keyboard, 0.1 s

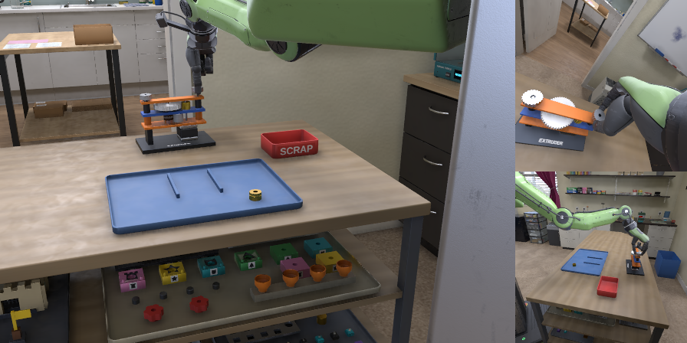R -140 252 1215, 0 100 0, -11 0 99, 10, tips 15 29 124, 15 65 125, 7 44 64, -10 42 57. Base. Camera 1245, 0 36 93, 100 1 0

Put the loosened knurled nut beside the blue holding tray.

> r4 x10
